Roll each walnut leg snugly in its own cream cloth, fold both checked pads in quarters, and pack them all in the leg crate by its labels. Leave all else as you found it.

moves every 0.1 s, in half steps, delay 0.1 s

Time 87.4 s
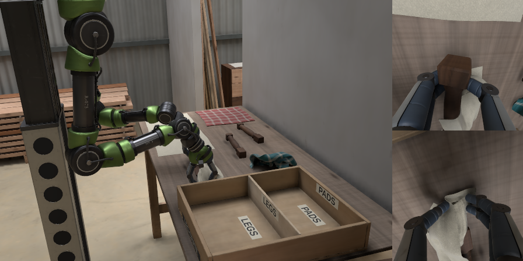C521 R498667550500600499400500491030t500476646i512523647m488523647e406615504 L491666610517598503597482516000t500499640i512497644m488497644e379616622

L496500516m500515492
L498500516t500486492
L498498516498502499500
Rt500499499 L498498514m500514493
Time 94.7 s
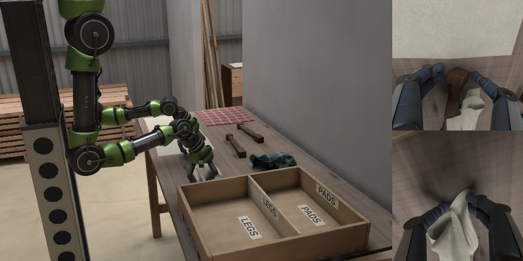C521 R498668550500600500400500491030t500476645i512523647m488523647e407615504 L488665625509600502599491514052t500535646i512466647m488466646e380616619

L502496490499500502500t500491498i500507499m500507499
L504492480498502504500t500496500i500503500m500503500
L504488474500504504500t500501500m500500501
L505488467500504504500i500498501m500498501
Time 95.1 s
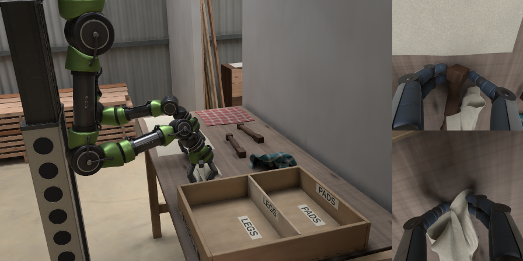C521 R498668550500600500400500491030t500476645i512523647m488523647e407615504 L488664623507600501599493514043t500530645i512470646m488470646e381616619

L503490467500504506500i500499500m500499500
L504494465500504506500
L504496465500504506500
L504500465
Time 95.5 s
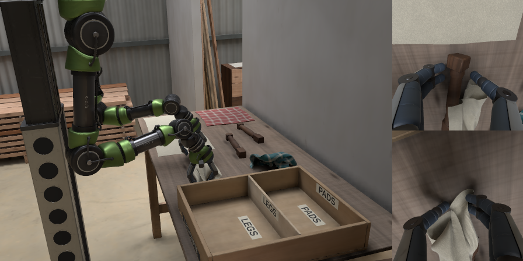C521 R498668550500600500400500491030t500476645i512523647m488523647e407615504 L489663618504600501599496511047t500532645i512469646m488469647e383616620

L504502465498502504500
L504504465498502504500
L504504465498502504500
L503504471498502504500
